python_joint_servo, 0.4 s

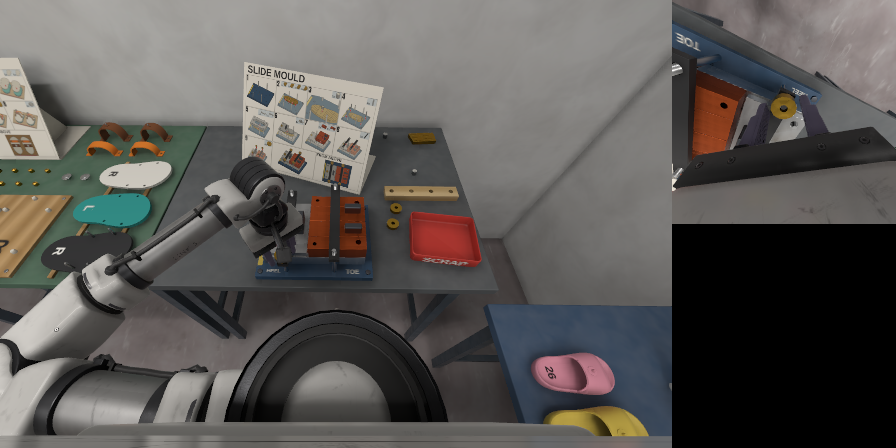R joints -91 83 88 139 -87 -97 -85, 538 123 82, 0 1 -100, -61 79 0, 43. Torso joints 647. Base. Head 0 54. Camera 243 0 608, 58 0 -81, 0 -100 0
arm.servo_j([-1.595, 1.451, 1.530, 2.418, -1.516, -1.690, -1.478])
arm.gripper.move(0.043)
torso.move(0.647)
base.move(0.000, 0.000, 0.000)
head.move(0.001, 0.949)

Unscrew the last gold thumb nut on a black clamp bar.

arm.servo_j([-1.591, 1.464, 1.539, 2.418, -1.517, -1.680, -0.553])
torso.move(0.648)
head.move(-0.001, 0.948)
